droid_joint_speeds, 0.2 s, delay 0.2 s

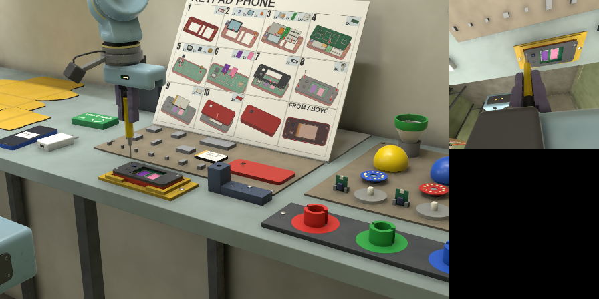R joints 5 20 -4 128 -8 38 -21, 434 -54 104, -1 0 -100, 2 -100 0, 12. Torso joints 525. Base. Camera -332 -830 421, 76 56 -34, 59 -81 -2

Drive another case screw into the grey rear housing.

[0.45, 0.01, 0.51, 0.02, -0.38, 0.01, -1.76, 1.00, 0.000, 0.000, 0.000, 0.00]
